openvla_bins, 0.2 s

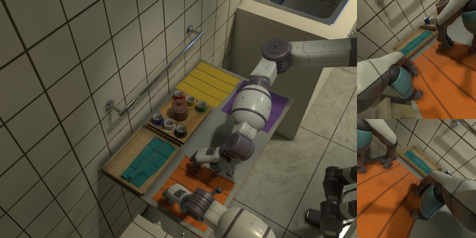R 113 220 1433, 3 63 78, -92 -30 27, 50, tips 21 23 153, 30 93 155, 6 93 154. L 7 341 1340, 2 62 78, 71 54 -45, 50, tips 22 -23 153, 30 -93 155, 6 -94 154. Base. Camera 1278, -2 -63 -78

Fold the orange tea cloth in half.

128 131 132 128 128 128 107 128 128 128 128 128 128 128 128 128 129 131 131 128 128 128 108 128 128 128 128 128 128 128 128 128 128 128 128
